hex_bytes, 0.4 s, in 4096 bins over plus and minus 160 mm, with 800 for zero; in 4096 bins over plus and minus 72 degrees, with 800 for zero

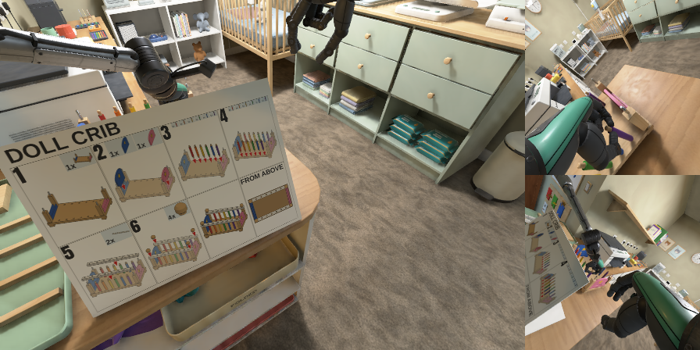R 78 156 470, -27 96 11, -87 -30 39, 34, tips 15 22 124, 24 71 125, 6 71 125, -10 40 66, -21 39 60. L -209 347 540, 0 100 2, 17 2 -98, 3, tips 17 -33 107, 18 -57 108, 7 -45 63, -11 -43 56, -22 -41 51. Base. Head 11 34. Camera 457, -3 71 70, 100 4 0

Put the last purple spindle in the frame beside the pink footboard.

800800800800800800A6880080080080080080080080080080080080080080080080080184E800800800FFF800800800800800800800800800800800800800800800800800800800800
